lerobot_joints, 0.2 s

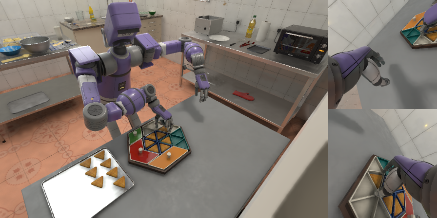R joints 101 24 -93 124 35 -90 69, 430 19 921, 11 -20 -97, 89 47 0, 41, tips 15 9 124, 15 86 125, 6 44 72, -11 41 64. L joints 93 88 -66 126 78 -56 21, 438 299 1008, 0 0 -100, -94 35 0, 50, tips 15 -15 125, 24 -79 126, 7 -79 125, -10 -40 66. Torso joints 434. Base. Camera 949 -449 1602, -58 53 -62, 66 75 2
{"right_j1.pos": 100.7, "right_j2.pos": 23.8, "right_j3.pos": -93.0, "right_j4.pos": 124.4, "right_j5.pos": 34.6, "right_j6.pos": -90.3, "right_j7.pos": 68.6, "right_grip.pos": 43, "right_thumb_x.pos": 14.6, "right_thumb_y.pos": 9.0, "right_thumb_z.pos": 124.3, "right_index_x.pos": 15.1, "right_index_y.pos": 86.4, "right_index_z.pos": 125.1, "right_middle_x.pos": 6.1, "right_middle_y.pos": 43.8, "right_middle_z.pos": 72.0, "right_ring_x.pos": -10.5, "right_ring_y.pos": 40.8, "right_ring_z.pos": 64.0, "left_j1.pos": 93.3, "left_j2.pos": 88.4, "left_j3.pos": -66.4, "left_j4.pos": 126.3, "left_j5.pos": 78.1, "left_j6.pos": -56.3, "left_j7.pos": 20.9, "left_grip.pos": 52, "left_thumb_x.pos": 15.0, "left_thumb_y.pos": -14.5, "left_thumb_z.pos": 124.6, "left_index_x.pos": 24.2, "left_index_y.pos": -79.3, "left_index_z.pos": 125.9, "left_middle_x.pos": 6.5, "left_middle_y.pos": -79.1, "left_middle_z.pos": 125.5, "left_ring_x.pos": -10.1, "left_ring_y.pos": -40.0, "left_ring_z.pos": 65.9, "t1.pos": 434.4, "forward.pos": 0.0, "left.pos": 0.0, "turn_left.pos": 0.0}

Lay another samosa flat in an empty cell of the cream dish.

{"right_j1.pos": 100.7, "right_j2.pos": 23.8, "right_j3.pos": -93.0, "right_j4.pos": 124.4, "right_j5.pos": 34.6, "right_j6.pos": -90.2, "right_j7.pos": 68.5, "right_grip.pos": 43, "right_thumb_x.pos": 14.7, "right_thumb_y.pos": 9.3, "right_thumb_z.pos": 124.3, "right_index_x.pos": 15.1, "right_index_y.pos": 87.3, "right_index_z.pos": 124.7, "right_middle_x.pos": 6.1, "right_middle_y.pos": 43.6, "right_middle_z.pos": 74.1, "right_ring_x.pos": -10.0, "right_ring_y.pos": 40.3, "right_ring_z.pos": 65.1, "left_j1.pos": 93.3, "left_j2.pos": 88.4, "left_j3.pos": -66.4, "left_j4.pos": 126.3, "left_j5.pos": 78.1, "left_j6.pos": -56.3, "left_j7.pos": 20.9, "left_grip.pos": 51, "left_thumb_x.pos": 15.1, "left_thumb_y.pos": -14.3, "left_thumb_z.pos": 124.6, "left_index_x.pos": 24.1, "left_index_y.pos": -79.4, "left_index_z.pos": 125.9, "left_middle_x.pos": 6.2, "left_middle_y.pos": -79.0, "left_middle_z.pos": 125.4, "left_ring_x.pos": -10.1, "left_ring_y.pos": -39.9, "left_ring_z.pos": 65.9, "t1.pos": 434.4, "forward.pos": 0.0, "left.pos": 0.0, "turn_left.pos": 0.0}
